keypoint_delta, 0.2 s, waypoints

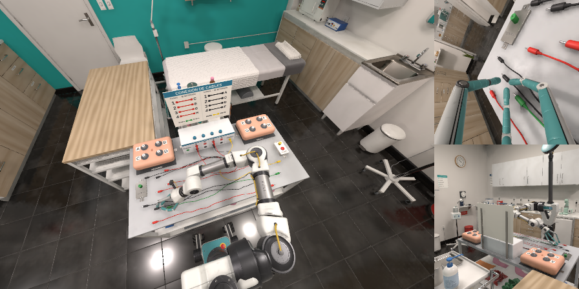R -336 932 166, -73 64 -22, 61 77 18, 19, tips 0 -22 199, 11 6 200, -11 6 199. Base. Camera 968, 0 84 55, 100 0 0

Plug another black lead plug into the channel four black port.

R480512494501499501501499501t500500500i500500500m500500500 B500500500
